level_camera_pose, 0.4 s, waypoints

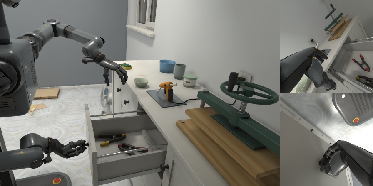R -234 606 719, 86 -7 51, -11 94 32, 25, tips 17 24 124, 25 67 125, 6 64 125, -14 58 121. L -108 374 971, 27 96 -4, -93 27 25, 80, tips 17 1 124, 28 -95 125, 6 -95 125, -17 -95 121. Camera 689, 3 40 91, 100 -6 0
R442651430586493551489594532025t500500500i500500500m500500500r500500500 L473593493527596496407527525080t500500500i500500500m500500500r500500500

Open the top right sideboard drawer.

R436652428585493551489594531011t504536486i498478492m500489495 L472595493522598501406521527080t499500500r501500500
